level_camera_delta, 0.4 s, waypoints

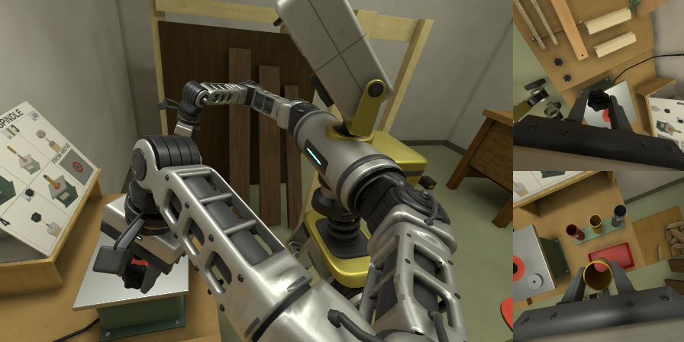R -225 407 731, -33 95 -4, -10 0 99, 43. L -149 351 240, -29 96 -4, -89 -26 37, 36. Base. Camera 695, 5 52 85, 100 -10 0

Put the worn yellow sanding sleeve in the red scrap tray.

R502586536500516500497 L500500500500500500489 B500500500
